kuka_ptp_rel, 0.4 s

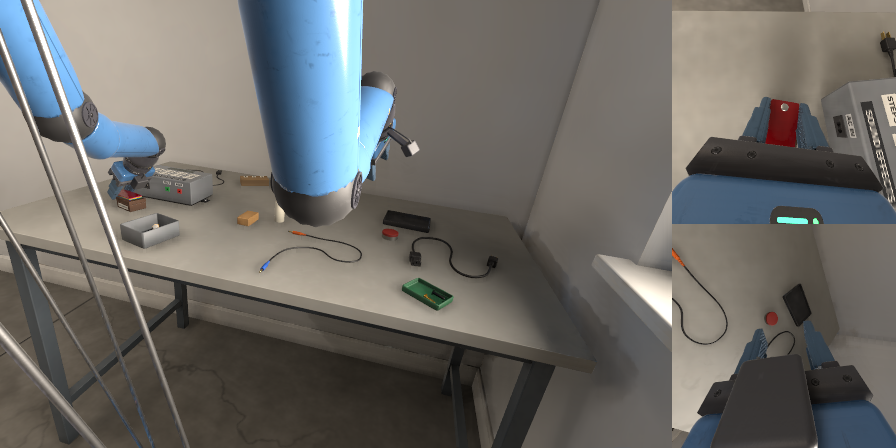R joints -11 18 95 0 -69 -75, 680 -98 221, 69 14 -71, 73 -13 67, 54. L joints 28 23 56 -41 -61 -106, 508 593 37, 3 67 -74, 100 -5 0, 38. Torso joints 759. Base. Camera -119 -370 401, 85 38 -38, 44 -89 10

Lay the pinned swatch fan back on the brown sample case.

L: GRIP(55.8)
